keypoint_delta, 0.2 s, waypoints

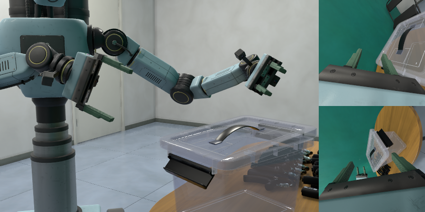R -98 82 756, 88 38 -28, -39 92 3, 110. L 306 63 878, 0 14 -99, -47 87 12, 58. Camera 383, 0 14 99, 100 1 0

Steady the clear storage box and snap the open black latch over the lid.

R523519491489449498537464492 L490535539532461485527458516
